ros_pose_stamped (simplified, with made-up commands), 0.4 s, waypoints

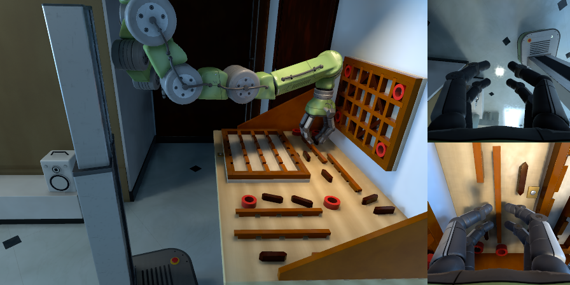R 626 -185 48, -1 1 -100, -97 23 1, 20, tips 18 -18 147, 18 18 147, -18 18 147, -18 -18 146. L 205 481 57, 1 0 -100, -18 -98 0, 30, tips 18 23 147, 18 -23 147, -18 -23 147, -18 23 147. Base. Camera 20 -927 445, 27 86 -43, 96 -29 1
right_pose: {position: {x: 0.6262, y: -0.1846, z: 0.0478}, orientation: {x: 0.622, y: -0.783, z: -0.004, w: 0.001}}
right_gripper: {position: 0.0198}
right_thumb: {thumb_x: 0.0183, thumb_y: -0.0180, thumb_z: 0.1466}
right_index: {index_x: 0.0184, index_y: 0.0178, index_z: 0.1469}
right_middle: {middle_x: -0.0184, middle_y: 0.0179, middle_z: 0.1468}
right_ring: {ring_x: -0.0184, ring_y: -0.0181, ring_z: 0.1465}
left_pose: {position: {x: 0.2054, y: 0.4810, z: 0.0568}, orientation: {x: -0.996, y: 0.092, z: -0.003, w: 0.000}}
left_gripper: {position: 0.0300}
left_thumb: {thumb_x: 0.0184, thumb_y: 0.0230, thumb_z: 0.1467}
left_index: {index_x: 0.0184, index_y: -0.0230, index_z: 0.1467}
left_middle: {middle_x: -0.0184, middle_y: -0.0230, middle_z: 0.1467}
left_ring: {ring_x: -0.0184, ring_y: 0.0230, ring_z: 0.1467}
base: {forward: 0.0000, left: 0.0000, turn_left: 0.000}

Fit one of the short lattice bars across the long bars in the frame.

right_pose: {position: {x: 0.6272, y: -0.1820, z: 0.0147}, orientation: {x: 0.622, y: -0.783, z: -0.001, w: 0.002}}
right_thumb: {thumb_x: 0.0183, thumb_y: -0.0184, thumb_z: 0.1471}
right_index: {index_x: 0.0184, index_y: 0.0186, index_z: 0.1467}
right_ring: {ring_x: -0.0184, ring_y: -0.0182, ring_z: 0.1466}
left_pose: {position: {x: 0.2047, y: 0.4809, z: 0.0569}, orientation: {x: -0.996, y: 0.092, z: -0.003, w: 0.001}}
left_gripper: {position: 0.0298}
left_thumb: {thumb_x: 0.0184, thumb_y: 0.0227, thumb_z: 0.1469}
left_index: {index_x: 0.0184, index_y: -0.0226, index_z: 0.1469}
left_middle: {middle_x: -0.0184, middle_y: -0.0226, middle_z: 0.1469}
left_ring: {ring_x: -0.0184, ring_y: 0.0226, ring_z: 0.1469}
